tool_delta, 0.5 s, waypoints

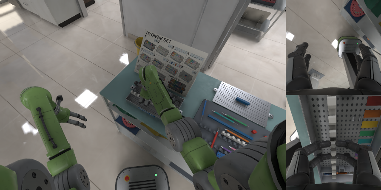R 30 738 431, 1 100 1, 54 -2 84, 9, tips 18 -12 129, 18 12 130, -18 12 130, -18 -13 130. L -367 654 244, 0 100 0, 100 0 10, 126, tips 18 74 147, 18 -74 147, -18 -74 147, -18 74 147. Base. Head -6 57. Camera 1641, 0 84 54, 100 0 0

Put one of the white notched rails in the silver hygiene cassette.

R498498528500500500491t500514491i500478485m500478484r500522484 L500500500 B500500500
